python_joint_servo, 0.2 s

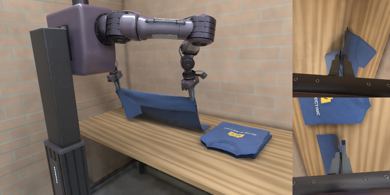R joints 77 66 -91 106 -66 -18 36, 498 -300 243, 28 0 -96, -96 -1 -28, 4. L joints 94 67 -112 108 -59 -14 38, 493 318 245, 28 0 -96, 96 1 28, 7. Torso joints 884. Base. Camera -470 -833 522, 72 65 -24, 66 -75 -5
right.servo_j([1.348, 1.147, -1.593, 1.851, -1.144, -0.322, 0.627])
right.gripper.move(0.004)
left.servo_j([1.644, 1.170, -1.956, 1.877, -1.034, -0.247, 0.665])
left.gripper.move(0.007)
torso.move(0.884)
base.move(0.000, 0.000, 0.000)

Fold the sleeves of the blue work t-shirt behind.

right.servo_j([1.307, 1.213, -1.621, 1.937, -1.072, -0.372, 0.623])
right.gripper.move(0.001)
left.servo_j([1.633, 1.235, -2.009, 1.960, -0.968, -0.311, 0.655])
left.gripper.move(0.008)
